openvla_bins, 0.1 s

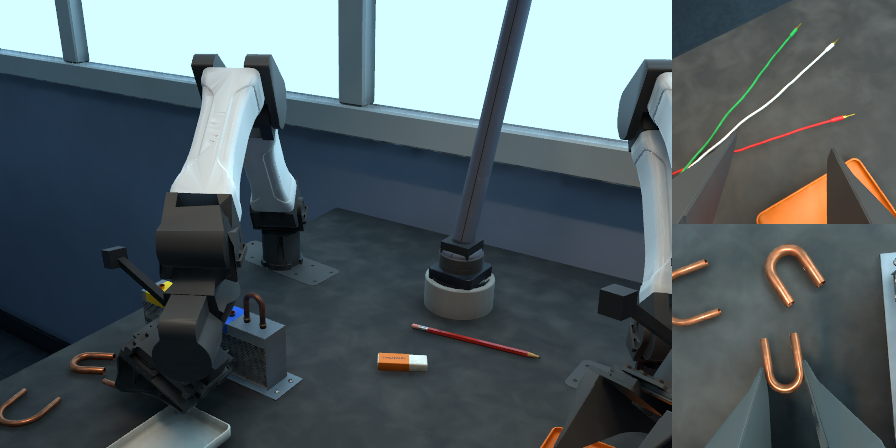R -241 178 834, -42 74 52, 45 -32 83, 31. L 220 202 608, -59 80 -8, -30 -12 95, 75. Camera 507, -1 -92 -38

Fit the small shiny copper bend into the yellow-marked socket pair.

128 119 125 120 133 131 88 128 128 128 128 128 128 255
